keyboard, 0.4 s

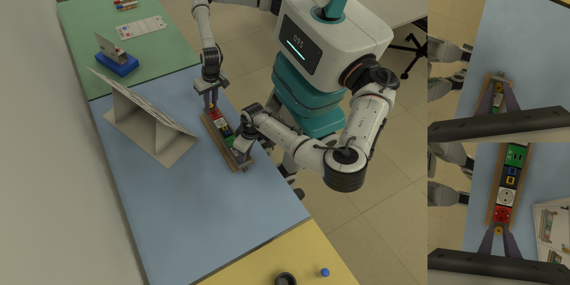R -7 875 738, 0 100 0, -86 0 -52, 23. L 122 876 484, 0 100 0, -58 0 -81, 24. Base. Camera 947, 1 85 53, 100 -1 0

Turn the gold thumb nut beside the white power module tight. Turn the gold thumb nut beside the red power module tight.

R> d1 z15 L> z10
